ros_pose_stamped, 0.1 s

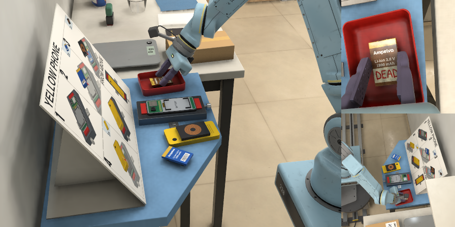R 457 -356 26, 66 8 -75, 11 -99 0, 37. Camera 549 644 633, -9 -80 -60, -99 13 -2
pose: {position: {x: 0.4566, y: -0.3559, z: 0.0261}, orientation: {x: -0.934, y: -0.054, z: -0.353, w: 0.020}}
gripper: {position: 0.0365}

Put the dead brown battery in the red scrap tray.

pose: {position: {x: 0.4569, y: -0.3558, z: 0.0196}, orientation: {x: -0.934, y: -0.054, z: -0.353, w: 0.020}}
gripper: {position: 0.0001}
